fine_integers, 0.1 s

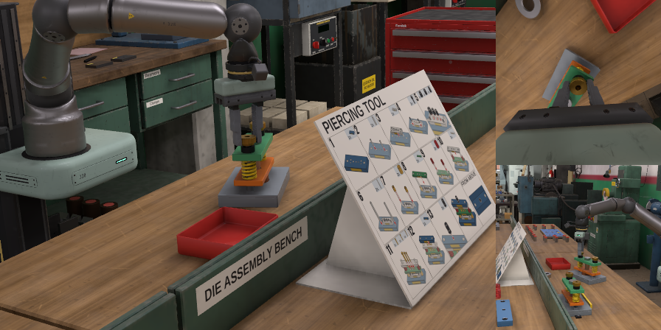R 632 -51 135, 0 0 -100, -52 -85 0, 33. Base. Camera 1499 -1366 552, -53 80 -29, 84 54 -5
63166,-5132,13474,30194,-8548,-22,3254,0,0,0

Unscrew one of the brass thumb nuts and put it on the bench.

63180,-5189,13468,31433,-1205,-69,2036,0,1,0
